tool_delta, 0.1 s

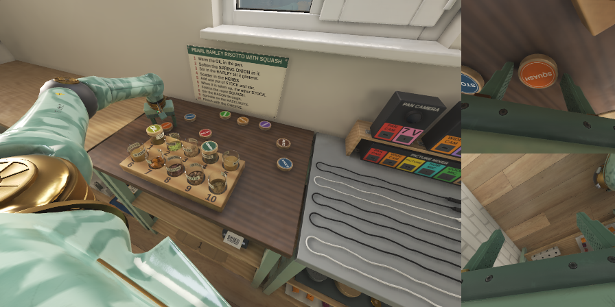R 422 584 -519, 1 100 0, -77 1 64, 110. L -300 469 655, -5 98 21, -97 0 -25, 72. Base. Head 40 45. Camera 1312, 0 71 71, 100 0 0

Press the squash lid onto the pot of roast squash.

R500500500 L500500500500500501468 B500500500
